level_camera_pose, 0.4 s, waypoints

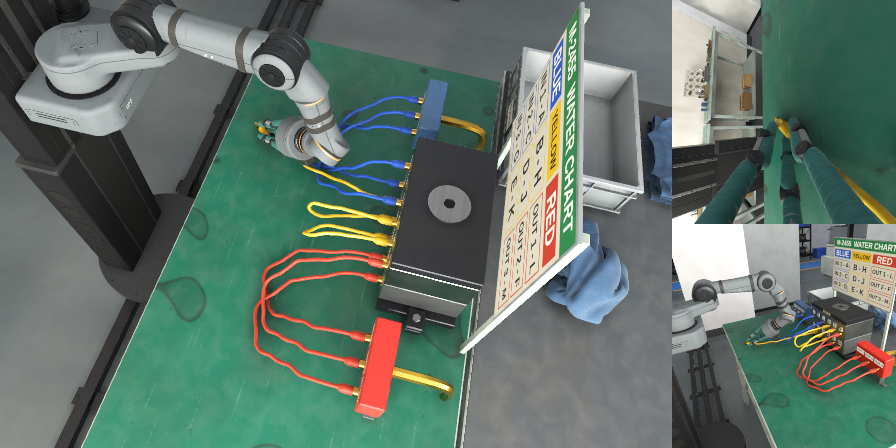R -130 1059 858, -56 58 60, 83 41 39, 22. Base. Camera 1081, 5 88 48, 100 -6 0
R467765464444558560583541539022 B500500500

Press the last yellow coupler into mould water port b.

R467766464444558559583541538010
